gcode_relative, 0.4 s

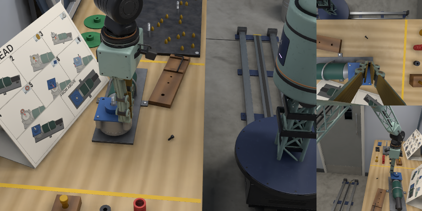R 652 562 103, 0 0 -100, 14 99 0, 8. Camera 485 1420 889, 7 -75 -66, -100 -9 0

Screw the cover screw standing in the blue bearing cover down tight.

G91 G1 X0.0 Y-0.1 Z0.0 A-0.2 B0.2 C-34.7 S0.0
